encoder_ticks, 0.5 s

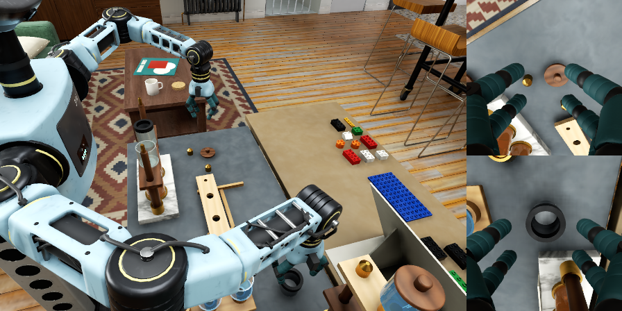R joints 96 50 -108 74 98 -79 24, 554 -334 104, -1 1 -100, 100 -1 -1, 62, tips 19 -39 131, 19 39 131, -19 39 131, -19 -39 131. L joints 112 63 -116 109 -83 81 16, 452 281 151, 0 0 -100, 89 -46 0, 38, tips 18 27 131, 19 -27 131, -19 -27 131, -19 28 131. Torso joints 583. Base. Camera 324 -601 731, 20 72 -67, 97 -25 2
3143,2614,819,2895,3165,1155,2320,62,19,-39,131,19,39,131,-19,39,131,-19,-39,131,3325,2764,730,3290,1109,2971,2234,38,18,27,131,19,-27,131,-19,-27,131,-19,28,131,583,0,0,2048

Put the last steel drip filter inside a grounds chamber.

3113,2606,816,2883,3148,1187,2316,63,19,-40,131,19,40,131,-19,39,131,-19,-39,131,3324,2763,730,3289,1110,2971,2234,39,18,28,131,19,-27,131,-19,-28,131,-19,28,131,583,0,0,2048
